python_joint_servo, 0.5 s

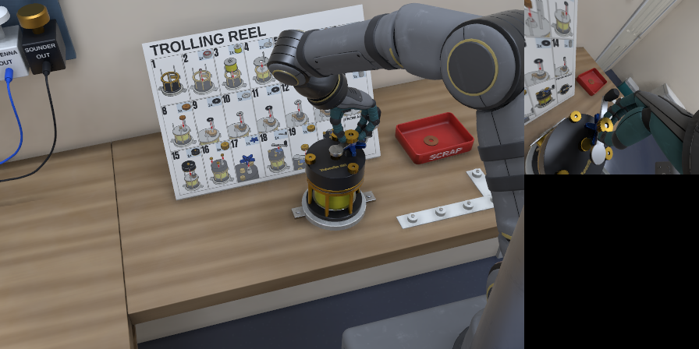R joints -2 31 26 92 -48 81 128, 489 64 993, 0 1 -100, 9 -100 -1, 19, tips 11 23 104, 20 55 105, 5 54 105. Torso joints 579. Base. Camera -220 350 1658, 70 -13 -70, -23 -97 -6
arm.servo_j([-0.038, 0.548, 0.450, 1.601, -0.830, 1.409, 2.240])
arm.gripper.move(0.019)
arm.move_thumb(0.011, 0.023, 0.104)
arm.move_index(0.020, 0.055, 0.105)
arm.move_middle(0.005, 0.054, 0.105)
torso.move(0.579)
base.move(0.000, 0.000, 0.000)

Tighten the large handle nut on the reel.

arm.servo_j([-0.044, 0.588, 0.450, 1.543, -0.808, 1.469, 2.295])
arm.gripper.move(0.005)
arm.move_thumb(0.011, 0.022, 0.104)
arm.move_index(0.021, 0.055, 0.104)
arm.move_middle(0.006, 0.054, 0.105)
